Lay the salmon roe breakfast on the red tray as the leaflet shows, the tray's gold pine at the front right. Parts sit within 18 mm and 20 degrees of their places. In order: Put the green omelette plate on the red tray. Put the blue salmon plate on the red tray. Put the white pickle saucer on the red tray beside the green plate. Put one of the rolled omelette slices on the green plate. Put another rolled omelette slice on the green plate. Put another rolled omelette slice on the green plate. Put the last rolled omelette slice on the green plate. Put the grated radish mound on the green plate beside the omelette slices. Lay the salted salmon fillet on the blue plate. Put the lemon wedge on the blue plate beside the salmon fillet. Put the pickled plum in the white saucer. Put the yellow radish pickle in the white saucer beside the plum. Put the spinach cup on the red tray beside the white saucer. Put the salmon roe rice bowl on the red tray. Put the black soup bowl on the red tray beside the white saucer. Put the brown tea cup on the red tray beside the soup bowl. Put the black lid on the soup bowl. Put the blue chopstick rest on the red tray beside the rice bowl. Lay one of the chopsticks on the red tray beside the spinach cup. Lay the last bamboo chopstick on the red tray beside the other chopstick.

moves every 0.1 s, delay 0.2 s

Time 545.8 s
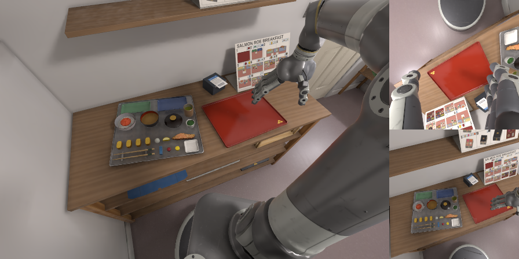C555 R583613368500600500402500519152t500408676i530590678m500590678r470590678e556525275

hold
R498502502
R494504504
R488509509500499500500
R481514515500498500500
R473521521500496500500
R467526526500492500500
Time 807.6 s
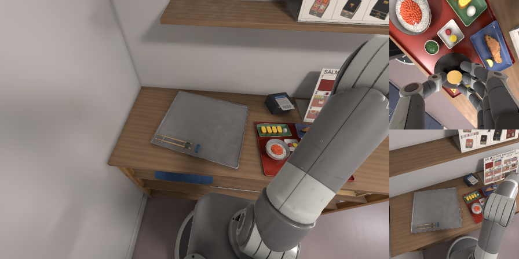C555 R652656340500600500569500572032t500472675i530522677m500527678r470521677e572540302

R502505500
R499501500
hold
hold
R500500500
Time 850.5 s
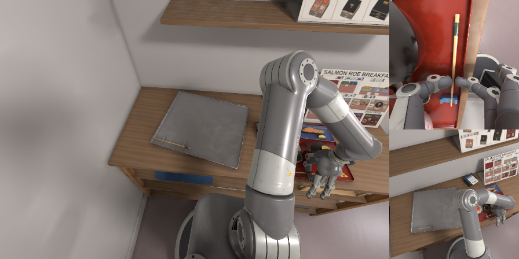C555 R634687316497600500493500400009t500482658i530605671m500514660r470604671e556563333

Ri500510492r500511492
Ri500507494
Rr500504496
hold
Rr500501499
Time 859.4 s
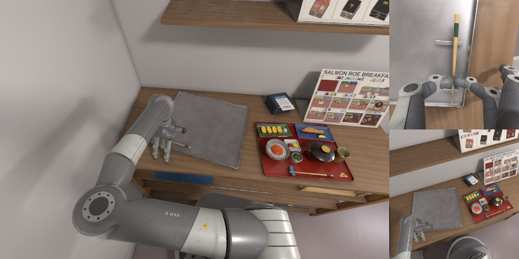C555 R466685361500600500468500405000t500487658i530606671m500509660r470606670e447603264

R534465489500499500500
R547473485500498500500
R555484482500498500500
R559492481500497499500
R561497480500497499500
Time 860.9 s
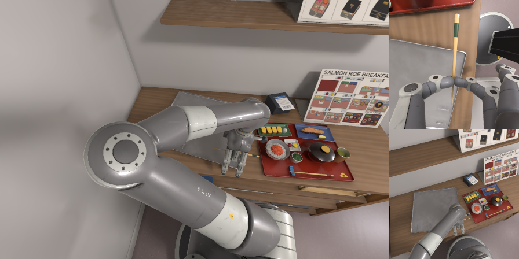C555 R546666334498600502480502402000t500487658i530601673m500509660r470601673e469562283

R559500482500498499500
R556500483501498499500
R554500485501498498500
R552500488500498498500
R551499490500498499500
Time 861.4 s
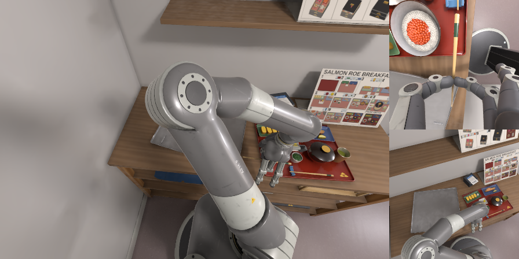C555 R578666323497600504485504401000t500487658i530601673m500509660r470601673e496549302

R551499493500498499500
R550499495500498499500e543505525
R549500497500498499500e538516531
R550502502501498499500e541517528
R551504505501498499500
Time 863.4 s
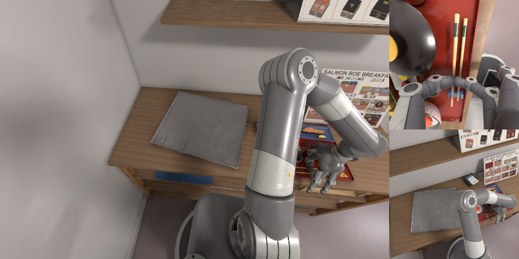C555 R635683320498600506493505400000t500487658i530601673m500509660r470601673e554561332

R500505500
R500503500
hold
hold
R500500500
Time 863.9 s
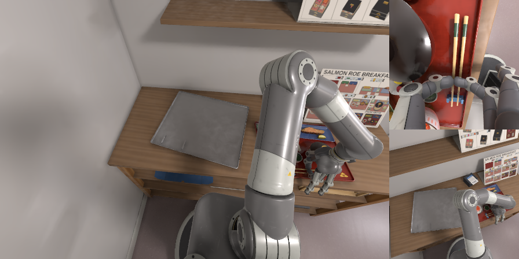C555 R635686320498600506493505400000t500487658i530601673m500509660r470601673e555563333

hold
Rt500503498m500496498r500499500
Rt500501499m500499499
Rt500499500m500501500r500501500
R500499500t500498500m500502500r500501500
Rt500496500i500502499m500505500r500502499
Rt500493500i500512493m500509500r500512493
Ri500516490r500516490
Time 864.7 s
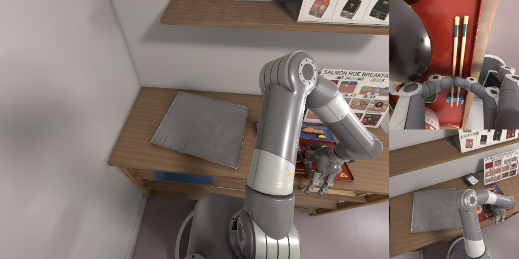C555 R635686320498600506493505400000t500486658i530601673m500509660r470602673e555563333

Ri500516489r500516489
Ri500513490r500511491
Rr500508493
Ri500505495
Ri500503498r500503497
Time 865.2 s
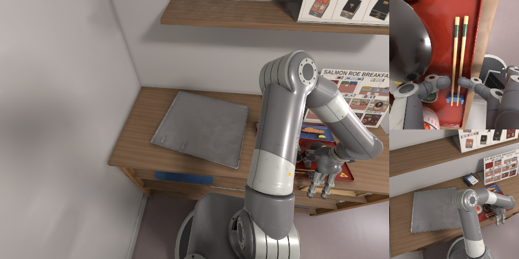C555 R635686320498600506493505400015t500480658i530619662m500518660r470619662e555563333

hold
Rr500501499
hold
R500497500
R500493500
R500487500
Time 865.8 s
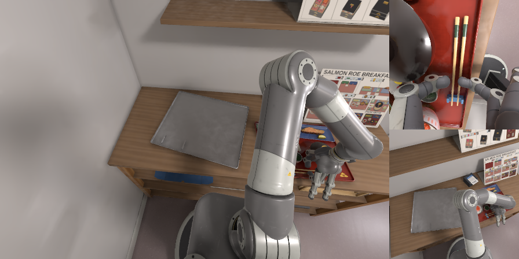C555 R635686320498600506493505400016t500479658i530625657m500518660r470624657e555563333

R500483500
R500483500
R500485500
R500491500
R500496500
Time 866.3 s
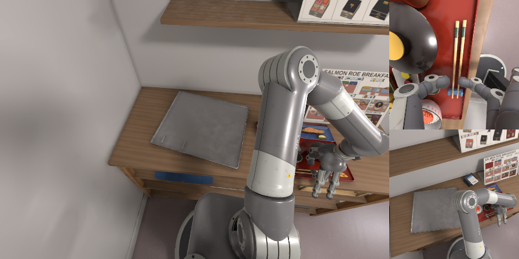C555 R635679320498600506492505400016t500479658i530625657m500518660r470624657e553559330

hold
hold
hold
R500496500t500492500m500508500
R500490499t500483502m500517500
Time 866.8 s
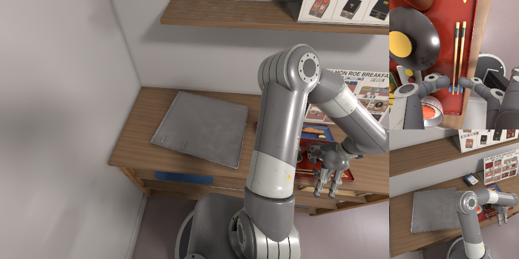C555 R635676321498600506492505400016t500479658i530625657m500518660r470624657e552558329

R500480499499500500500t500481508m500524513
R500472499t500479516m500519516
R499464494499499499500
R499458488498499499500m500504505
R499457481498500500500e487483483
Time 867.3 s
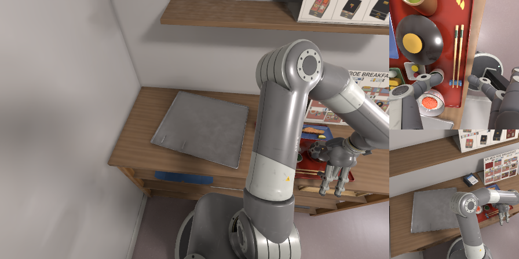C555 R635666320498600505493504400062t500458669i530625657m500543674r470624657e549554326

R499459477498500500500t500497502
R499463476498500500500t500501499
R498467477498500500500
R499473481
R499481487498500501500
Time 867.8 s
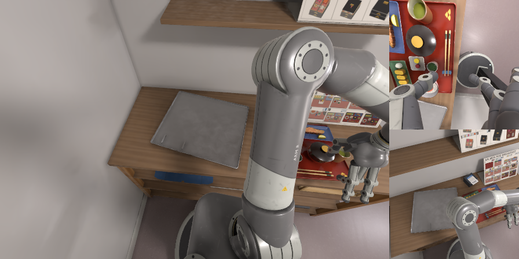C555 R634643308500600502493502400071t500451675i530625657m500545676r470624657e541543316

R500489492
R500495497
hold
R500500500500500500500
hold
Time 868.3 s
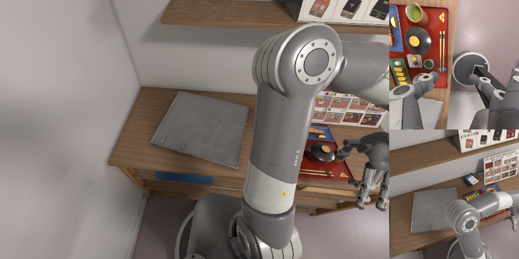C555 R634635303500600500493500400069t500453674i530625657m500545676r470624657e539540311

hold
hold
hold
hold
hold
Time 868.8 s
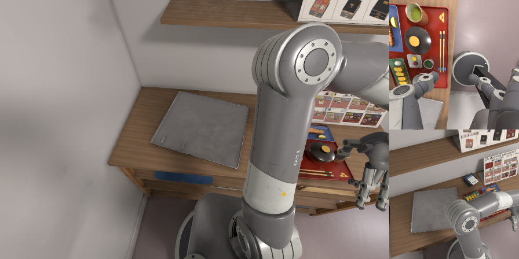C555 R634636303500600500493500400069t500453674i530625657m500545676r470624657e539540311

hold
hold
hold
hold
hold
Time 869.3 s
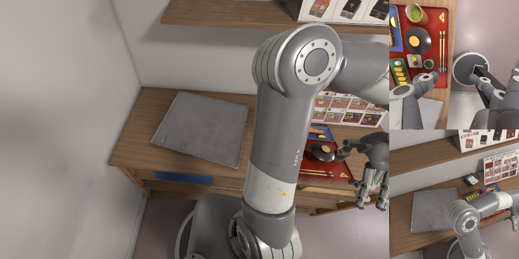C555 R634636303500600500493500400069t500453674i530625657m500545676r470624657e539540311

done
